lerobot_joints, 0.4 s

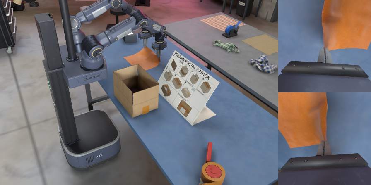R joints -6 71 6 57 -30 59 -65, 623 -93 70, 0 0 -100, 100 1 0, 2. L joints -18 72 -27 59 6 54 -85, 622 121 70, 1 0 -100, -100 0 -1, 3. Torso joints 590. Base. Camera -367 -1591 1083, 38 69 -61, 88 -47 1
{"right_j1.pos": -5.9, "right_j2.pos": 71.1, "right_j3.pos": 6.0, "right_j4.pos": 56.7, "right_j5.pos": -30.2, "right_j6.pos": 58.9, "right_j7.pos": -65.2, "right_grip.pos": 2, "left_j1.pos": -18.5, "left_j2.pos": 71.7, "left_j3.pos": -26.5, "left_j4.pos": 59.1, "left_j5.pos": 6.4, "left_j6.pos": 54.2, "left_j7.pos": -85.1, "left_grip.pos": 2, "t1.pos": 589.7, "forward.pos": 0.0, "left.pos": 0.0, "turn_left.pos": 0.0}

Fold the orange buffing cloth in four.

{"right_j1.pos": -5.2, "right_j2.pos": 77.0, "right_j3.pos": 6.2, "right_j4.pos": 47.8, "right_j5.pos": -30.0, "right_j6.pos": 61.1, "right_j7.pos": -67.7, "right_grip.pos": 3, "left_j1.pos": -15.7, "left_j2.pos": 77.0, "left_j3.pos": -26.1, "left_j4.pos": 50.6, "left_j5.pos": 6.5, "left_j6.pos": 56.7, "left_j7.pos": -85.0, "left_grip.pos": 3, "t1.pos": 589.7, "forward.pos": 0.0, "left.pos": 0.0, "turn_left.pos": 0.0}
